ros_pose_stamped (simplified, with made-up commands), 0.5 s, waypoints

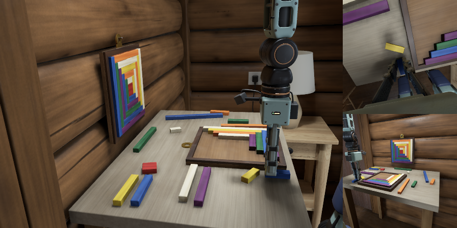R 311 88 40, 0 0 -100, 1 -100 0, 19. Base. Camera 375 802 403, 24 -92 -30, -97 -24 -5
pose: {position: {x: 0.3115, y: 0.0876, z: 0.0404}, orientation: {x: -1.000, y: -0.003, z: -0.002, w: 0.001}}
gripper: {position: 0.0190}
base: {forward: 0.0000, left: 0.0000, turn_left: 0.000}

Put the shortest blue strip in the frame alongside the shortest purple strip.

pose: {position: {x: 0.3229, y: 0.0602, z: 0.0720}, orientation: {x: -0.991, y: -0.133, z: 0.024, w: 0.004}}
gripper: {position: 0.0133}
base: {forward: -0.0001, left: -0.0001, turn_left: 0.000}
